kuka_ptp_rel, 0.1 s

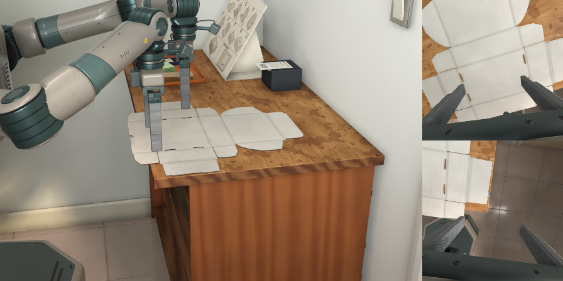R joints 104 51 -80 103 104 -108 45, 568 -316 130, 0 0 -100, 16 -99 0, 127. L joints 103 10 -84 76 101 -101 68, 642 -16 114, 0 0 -100, 1 -100 0, 128. Torso joints 485. Base. Camera 658 -1579 682, 3 91 -41, 100 -4 0

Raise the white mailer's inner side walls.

R: PTP_REL {A1 0.69, A2 -1.85, A3 -2.83, A4 -1.74, A5 -0.15, A6 2.34, A7 -0.39}
R: GRIP(122.4)
L: PTP_REL {A1 -0.47, A2 2.68, A3 -0.19, A4 2.67, A5 -0.20, A6 0.26, A7 0.87}
L: GRIP(122.1)
